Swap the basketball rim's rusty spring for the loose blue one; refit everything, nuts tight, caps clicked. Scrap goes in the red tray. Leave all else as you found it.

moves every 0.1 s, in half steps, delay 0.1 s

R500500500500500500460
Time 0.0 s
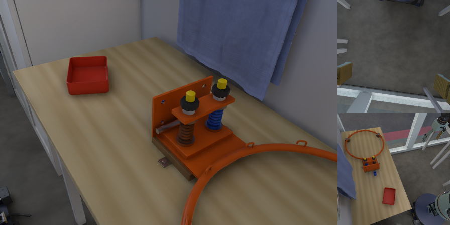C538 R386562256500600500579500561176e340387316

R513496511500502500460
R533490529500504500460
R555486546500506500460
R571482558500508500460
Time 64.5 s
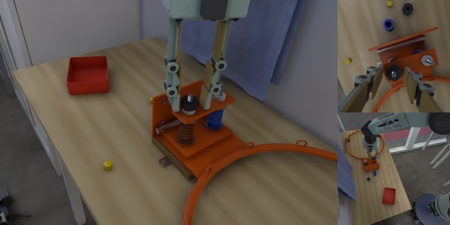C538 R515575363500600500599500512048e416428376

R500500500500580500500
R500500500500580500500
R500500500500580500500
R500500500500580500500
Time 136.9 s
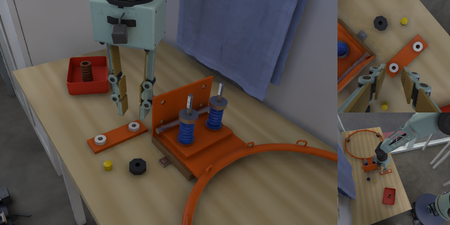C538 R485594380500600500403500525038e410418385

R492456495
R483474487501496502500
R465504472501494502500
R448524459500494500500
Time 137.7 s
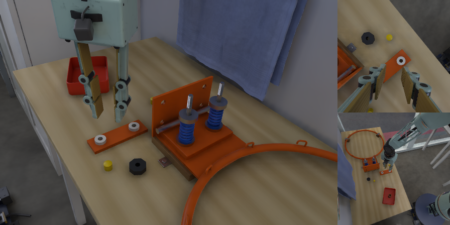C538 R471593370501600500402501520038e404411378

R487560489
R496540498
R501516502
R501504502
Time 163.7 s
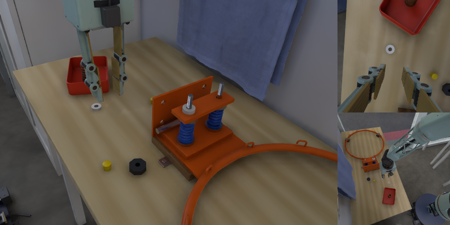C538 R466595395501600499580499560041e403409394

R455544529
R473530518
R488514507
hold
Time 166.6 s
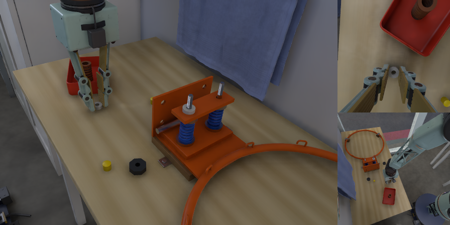C538 R459605400500600500580500560023e408415398

R568430478
R581432473
R588436471
R592442471
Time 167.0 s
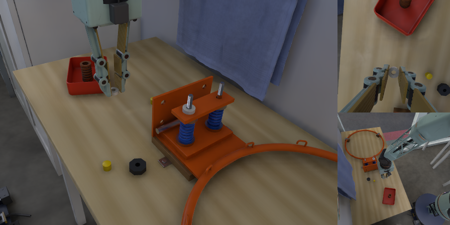C538 R473590396499600500580501560023e404410395

R596446469
R597450468
R597452468
R597456468
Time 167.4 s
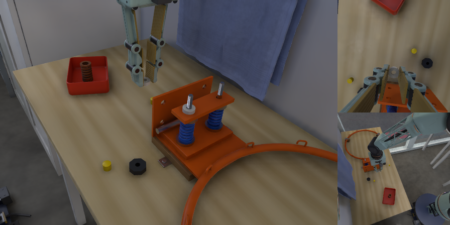C538 R493578389499600501580501560023e406413391

R599456467
R601460466
R603464467
R600474469
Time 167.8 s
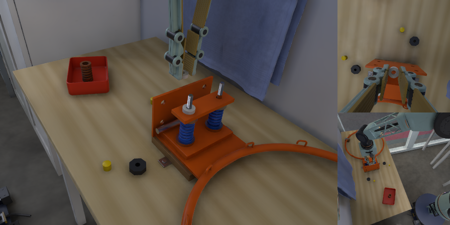C538 R514568382498600501580501560023e413422387

R591484469
R566500477
R540512485
R518512494
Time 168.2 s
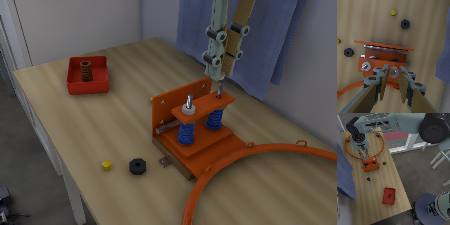C538 R531566377498600501580501560023e422436384

hold
hold
R500500500
hold
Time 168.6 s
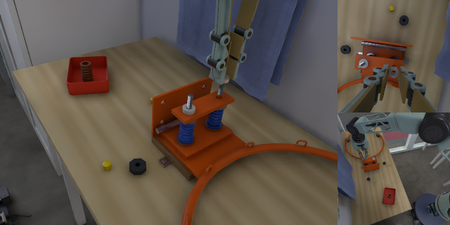C538 R532567376500600500580500560023e423437383

R502506499
R500512500
R500514500
R500510500
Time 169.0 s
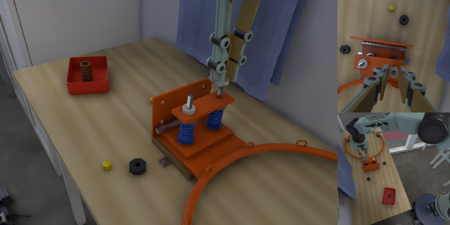C538 R532568376500600500580500560023e423438383

R500506500
hold
hold
hold
R500518500
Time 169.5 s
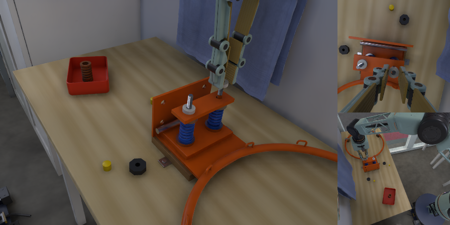C538 R532569376500600500580500560023e423439383

R500534500
R502544499
R500534500
R500520500
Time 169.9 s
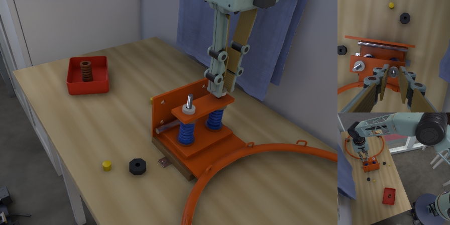C538 R532575376499600500580500560023e425442383

hold
hold
R500502500500500500518
hold
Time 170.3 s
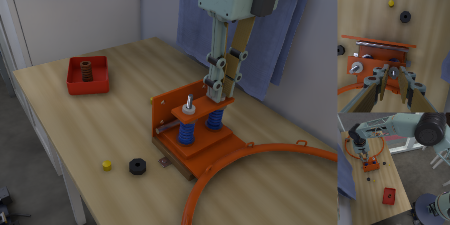C538 R532578376500600500580500560023e425442383

hold
hold
hold
hold
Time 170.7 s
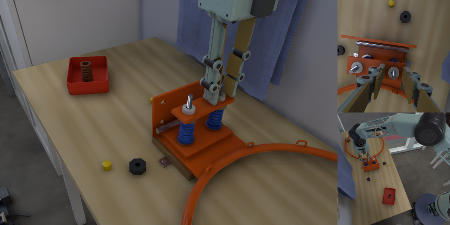C538 R532578376500600500580500560041e426443383

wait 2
R500474500500500500506
R501448502
R498440504500490500500
R494456513500476500500
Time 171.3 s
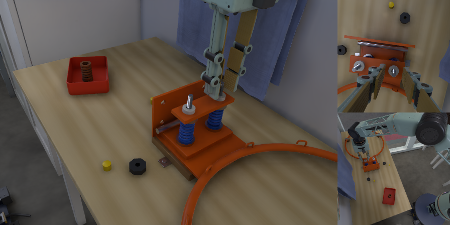C538 R532573376500600500580500560044e424440383

R478478537498458501500
R462492562498442501500
R451510582498434501500
R447528587501434502500
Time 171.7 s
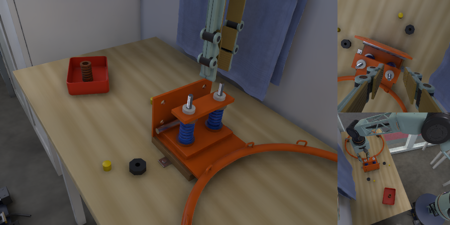C538 R528566384501600500559500581047e420432388

R451546585501434502500
R454560576501436502500
R462576565501436502500
R468586552501434502500
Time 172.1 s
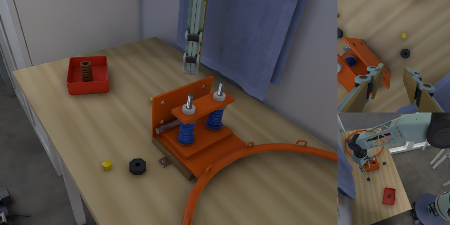C538 R517576402501600499512500599047e417428398

R479594536501434502500
R487590522501436502500
R493568509501436502500
R498544504503440501500
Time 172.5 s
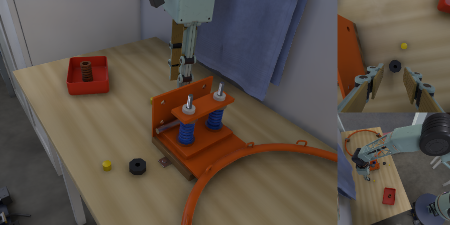C538 R512595410500600499463501593047e421435404

R498518501502462499500
hold
hold
hold
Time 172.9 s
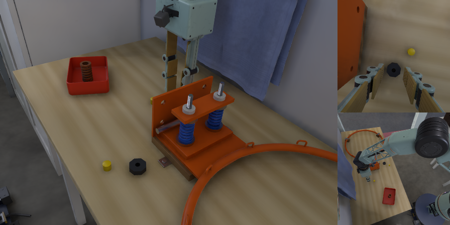C538 R511601411500600500438500578047e423438404

R500516500
R500530500500504500500
R502536499
R500528500
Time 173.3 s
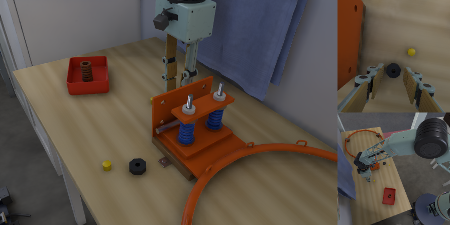C538 R511604411500600500439500579047e424440404

R500514500
hold
hold
R500500500500500500482
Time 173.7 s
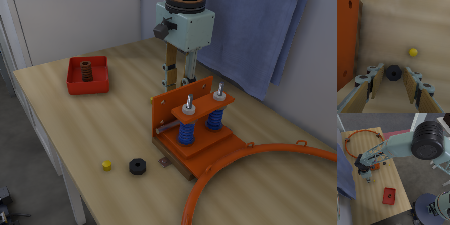C538 R511608411500600500440500580047e425443404

hold
hold
hold
hold
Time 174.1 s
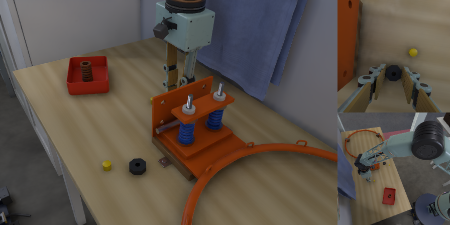C538 R511608411500600500440500580034e425443404

hold
hold
R500500500500500500493
hold
R500500500500500500504
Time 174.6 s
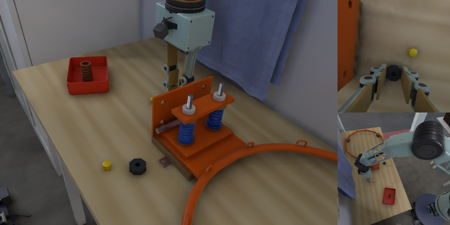C538 R511608411500600500440500580034e425443404

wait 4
R500476500500476500500
R502448499500452500500
R505422492500438500500
R509414488501430502500
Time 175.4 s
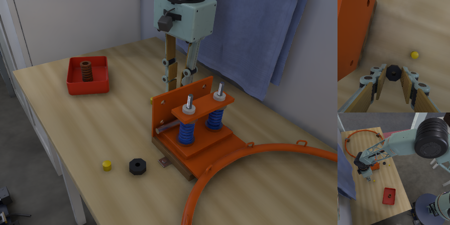C538 R512601410501600500423501563034e424439404

R513412478501428502500
R519414470499428503500
R524422458499426503500
R529430450498426501500
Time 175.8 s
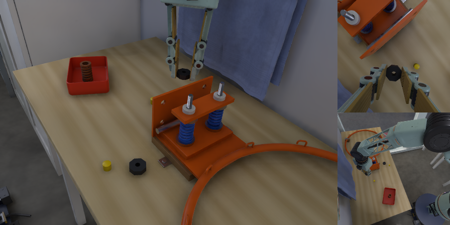C538 R515582405500600500401500513034e418430401

R534440443500426500500
R538448435500426500500
R543460431500428500500
R543470431500430500500
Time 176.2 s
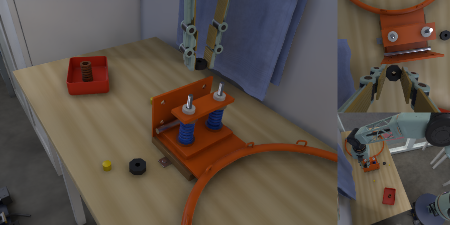C538 R522569393500600500409500458034e418429394

R541484432499428498500
R537494436499426498500
R528504453499426498500
R518508471499430498500
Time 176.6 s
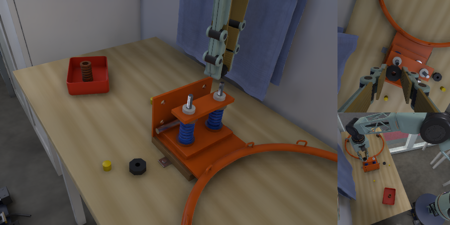C538 R531565379499600501445500417034e421435385

R508506486496456498500
R502502496499484498500
hold
R500500500500500500500
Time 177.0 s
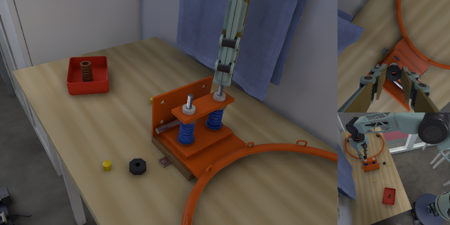C538 R532566376500600500469500405034e423438383

R500500500
R500504500
R500508500
R500512500
R500512500
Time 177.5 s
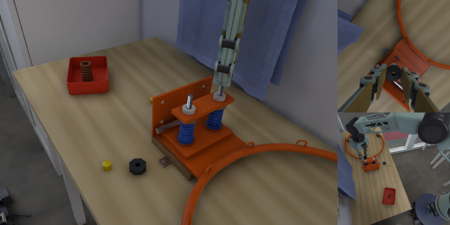C538 R532567376500600500469500405034e423438383

R500512500
R500510500
R500510500
R500510500
